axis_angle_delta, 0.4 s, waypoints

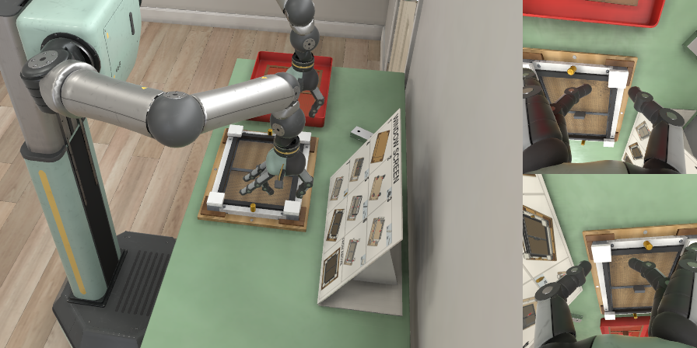R 558 -162 960, -1 6 -100, -100 -2 1, 52, tips 0 -36 144, 23 100 132, 0 34 146, -23 99 133. L 556 158 961, -1 -4 -100, 100 1 -1, 52, tips 0 36 145, 23 -98 133, 0 -34 146, -23 -102 129. Base. Camera 670 -1199 2025, -12 71 -69, 99 16 0

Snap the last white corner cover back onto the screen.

right position: -6.4 -4.1 3.4; rotation: -0.96 -0.07 -0.28 1.8; gripper: 5.3; thumb: 0.0 0.0 0.0; index: 0.0 0.3 -0.3; middle: 0.0 0.1 0.0; ring: 0.0 0.5 -0.4
left position: -6.4 4.1 3.4; rotation: 1.00 0.00 -0.02 1.1; gripper: 5.2; thumb: 0.0 0.0 0.0; index: 0.0 -0.4 -0.4; middle: 0.0 0.0 0.0; ring: 0.0 0.0 0.0
base: 0.0 0.0 0.0
